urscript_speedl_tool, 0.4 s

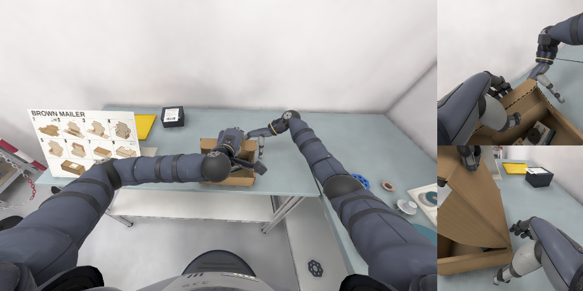R 145 556 444, -26 87 -43, -85 0 52, 92, tips 15 -6 125, 21 100 125, 4 100 125, -13 101 121, -28 100 104. L 71 427 368, 21 88 43, -20 47 -86, 41, tips 15 -22 124, 21 -79 126, 4 -77 125, -13 -74 121, -28 -77 109. Base. Head 1 49. Camera 1467, 0 76 66, 100 0 0

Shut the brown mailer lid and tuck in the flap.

speedl(in_tool([0.000, 0.000, 0.000, 0.00, 0.00, 0.00]), a=5) # right
rq_move(11) # right
set_thumb([0.000, 0.000, 0.000]) # right
set_index([0.000, 0.000, 0.000]) # right
set_middle([0.000, 0.000, 0.000]) # right
set_ring([0.000, 0.000, 0.000]) # right
set_little([0.000, 0.000, 0.000]) # right
speedl(in_tool([-0.004, 0.076, 0.067, 0.69, -0.01, 0.07]), a=5) # left
rq_move(199) # left
set_thumb([0.000, -0.009, -0.002]) # left
set_index([0.000, 0.012, -0.003]) # left
set_middle([0.000, 0.007, -0.003]) # left
set_ring([0.000, 0.000, 0.000]) # left
set_little([0.000, 0.003, 0.000]) # left
set_base([0.000, 0.000, 0.000])
set_head([0.00, 0.00])
